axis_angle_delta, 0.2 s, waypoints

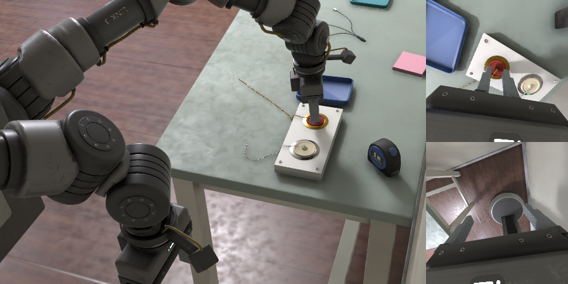R 453 55 272, 0 0 -100, 0 -100 0, 110. L 453 720 52, 8 3 -100, 34 -94 0, 24. Camera 775 -326 982, -37 64 -68, 90 42 -10

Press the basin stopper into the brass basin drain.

right position: 0.0 0.1 0.0
left position: 0.0 0.0 0.0; rotation: 0.23 0.97 -0.01 0.1
